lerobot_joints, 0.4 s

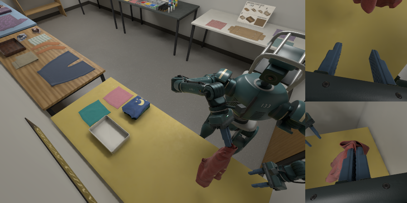R joints 105 31 -61 89 100 -74 -24, 507 -20 579, 40 68 -61, 90 -17 40, 3. L joints 88 72 -84 128 87 -60 -5, 426 193 288, 37 -42 -83, -86 -49 -14, 50. Torso joints 468. Base. Camera 861 -92 1125, -46 -41 -78, -65 76 -2
{"right_j1.pos": 105.1, "right_j2.pos": 30.9, "right_j3.pos": -60.5, "right_j4.pos": 89.1, "right_j5.pos": 99.7, "right_j6.pos": -74.5, "right_j7.pos": -24.1, "right_grip.pos": 3, "left_j1.pos": 88.5, "left_j2.pos": 72.0, "left_j3.pos": -84.5, "left_j4.pos": 128.0, "left_j5.pos": 87.2, "left_j6.pos": -59.7, "left_j7.pos": -5.3, "left_grip.pos": 45, "t1.pos": 467.6, "forward.pos": 0.0, "left.pos": 0.0, "turn_left.pos": 0.0}

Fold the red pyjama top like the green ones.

{"right_j1.pos": 103.2, "right_j2.pos": 29.9, "right_j3.pos": -61.0, "right_j4.pos": 86.4, "right_j5.pos": 98.6, "right_j6.pos": -73.2, "right_j7.pos": -27.0, "right_grip.pos": 0, "left_j1.pos": 84.2, "left_j2.pos": 67.1, "left_j3.pos": -85.9, "left_j4.pos": 137.0, "left_j5.pos": 60.9, "left_j6.pos": -57.8, "left_j7.pos": 27.0, "left_grip.pos": 42, "t1.pos": 467.6, "forward.pos": 0.0, "left.pos": -0.1, "turn_left.pos": 0.0}
